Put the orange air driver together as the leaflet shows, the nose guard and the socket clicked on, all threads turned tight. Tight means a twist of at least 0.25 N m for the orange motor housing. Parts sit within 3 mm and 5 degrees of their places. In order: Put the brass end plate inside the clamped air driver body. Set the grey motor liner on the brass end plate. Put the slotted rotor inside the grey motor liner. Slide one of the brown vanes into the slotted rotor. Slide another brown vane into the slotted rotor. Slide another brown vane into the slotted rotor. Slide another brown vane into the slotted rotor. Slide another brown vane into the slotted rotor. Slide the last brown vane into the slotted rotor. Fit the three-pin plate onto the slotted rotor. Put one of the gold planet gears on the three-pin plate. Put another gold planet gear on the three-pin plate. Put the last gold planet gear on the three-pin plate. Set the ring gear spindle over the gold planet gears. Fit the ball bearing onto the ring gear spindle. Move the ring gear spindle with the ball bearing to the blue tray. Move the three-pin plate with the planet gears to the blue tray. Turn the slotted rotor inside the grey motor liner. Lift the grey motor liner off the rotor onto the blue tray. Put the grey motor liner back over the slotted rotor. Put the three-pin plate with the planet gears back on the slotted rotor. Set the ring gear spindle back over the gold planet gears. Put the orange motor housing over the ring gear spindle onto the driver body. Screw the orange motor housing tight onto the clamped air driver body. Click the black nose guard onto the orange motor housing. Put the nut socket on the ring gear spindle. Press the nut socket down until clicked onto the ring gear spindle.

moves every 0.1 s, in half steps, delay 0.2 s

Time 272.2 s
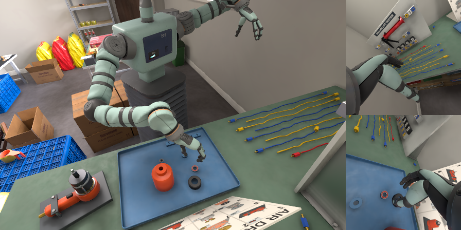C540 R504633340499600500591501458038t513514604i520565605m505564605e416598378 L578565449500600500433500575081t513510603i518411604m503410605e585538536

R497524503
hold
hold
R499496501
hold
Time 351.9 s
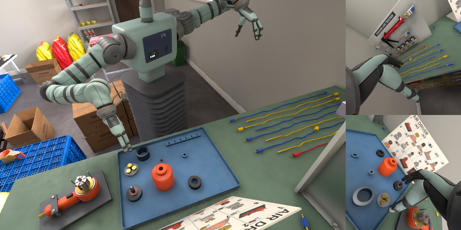C540 R444618351499600499551500414072t512497605i520581606m505581605e365585401 L578565449500600500433500575081t513510603i518411604m503410605e585538536

R515546532500462500500
R512560525500464500500
R508568517500466500500e509548524
R504562510500476500500
R500550506500486500500
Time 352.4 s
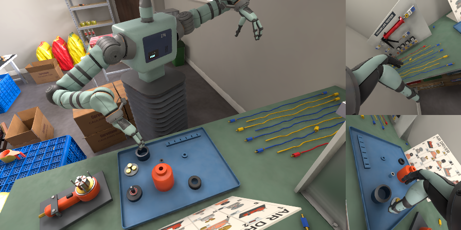C540 R449630360499600500578500437072t512497605i520581606m505581605e365594406 L578565449500600500433500575081t513510603i518411604m503410605e585538536

R497528503
R499506501
hold
hold
hold
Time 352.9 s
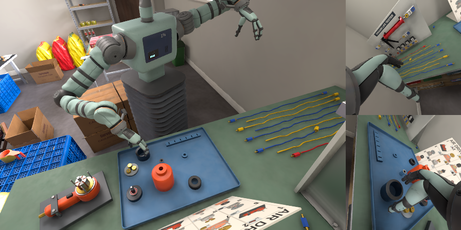C540 R449641361499600500585500448072t512497605i520581606m505581605e367600410 L578565449500600500433500575081t513510603i518411604m503410605e585538536

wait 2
R510510505499506499500
R518524508499510499500
R513524505500506500500
R503520503
R500512503
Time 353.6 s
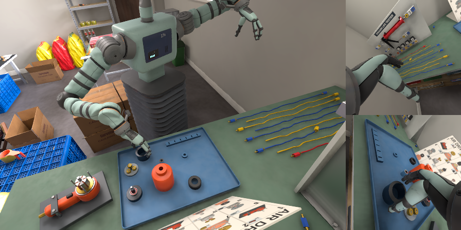C540 R452645362500600500583500444072t512497605i520581606m505581605e368604411 L578565449500600500433500575081t513510603i518411604m503410605e585538536

hold
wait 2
Rt500504500i500497500m500495500
hold
Ri500497500m500495500
Rt500503500i500497500m500495500
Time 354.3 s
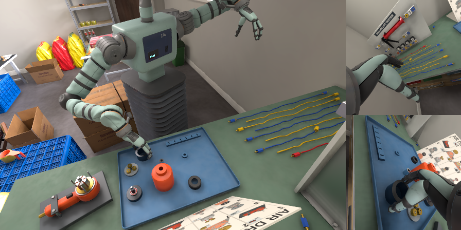C540 R452647362500600500583500444070t512498605i520581606m505581605e369605411 L578565449500600500433500575081t513510603i518411604m503410605e585538536

Rt500504500i500497500m500495500
Ri500497500m500495500
Rt500503500i500497500m500495500
Rt500503500i500497500m500495500
Rt500503500i500497500m500501500
Rt500499500i500497500m500501500
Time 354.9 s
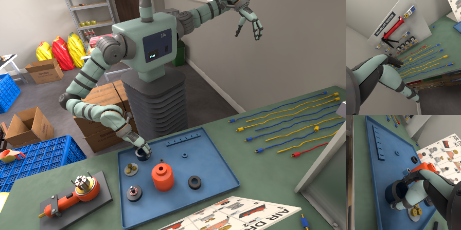C540 R452647362500600500583500444056t513504605i520574606m505571605e369605411 L578565449500600500433500575081t513510603i518411604m503410605e585538536

Ri500497500
Ri500501500
Rt500507500i500498500m500496500
Rt501515499i499495500m500493499
Rt501521498i499491499m500490498
Rt501519498
Rt501520498i499490499m500489498
hold
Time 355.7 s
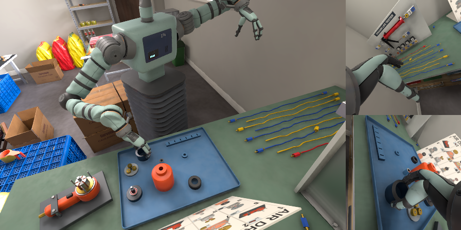C540 R452647362500600500583500444051t513507605i520571605m505571605e369605411 L578565449500600500433500575081t513510603i518411604m503410605e585538536

hold
R499470501
R499442501
R500418503e489458473
R499398501e489446467
R492390497
R484392488
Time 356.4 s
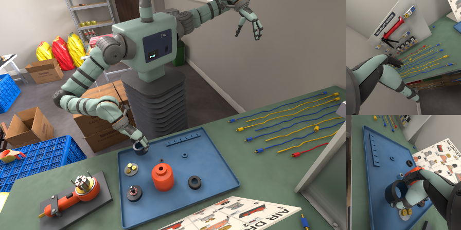C540 R452634362500600500583500444051t513507605i520571605m505570605e367600408 L578565449500600500433500575081t513510603i518411604m503410605e585538536

R463408471500498500500
R443428452e486466502
R429452440
R421476434
R417490429500498500500
